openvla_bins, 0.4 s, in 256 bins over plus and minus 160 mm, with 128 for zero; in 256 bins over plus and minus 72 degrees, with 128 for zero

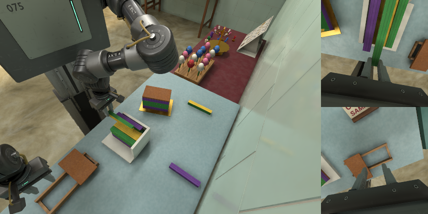R -391 258 514, -6 61 79, -72 52 -45, 42. L -243 23 726, -5 61 79, -55 64 -53, 18. Base. Camera 741, 5 -61 -79

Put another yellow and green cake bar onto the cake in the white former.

128 128 128 128 128 128 97 131 137 144 128 128 128 35 128 128 128
